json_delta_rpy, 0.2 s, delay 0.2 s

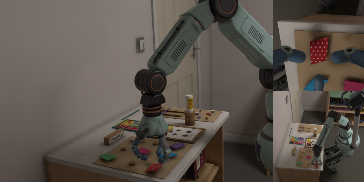R 341 396 837, 0 0 -100, 82 -57 0, 46, tips 0 -31 133, 26 16 132, -27 16 133. Base. Camera 50 1199 1253, 38 -90 -22, -93 -37 -7

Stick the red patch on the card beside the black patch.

{"arm": {"position": {"x": -0.1, "y": 0.3, "z": -10.0}, "grip": 0.33}}
